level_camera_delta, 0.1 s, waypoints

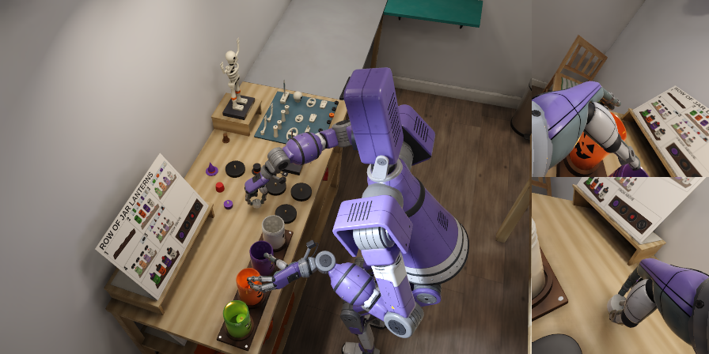R -121 1495 1113, 2 99 -13, -99 0 -17, 17, tips 16 24 124, 14 69 125, 7 44 66, -10 41 58. L -100 1381 752, -86 24 45, 48 7 88, 96, tips 15 9 124, 21 -101 126, 3 -103 125, -12 -104 122. Base. Camera 1552, -4 77 64, 100 6 0

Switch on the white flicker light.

R520450480466500494486t502529491i505473490m500500498r500500499 L520470550500520524500t500500500i500499500m500500500r499500500
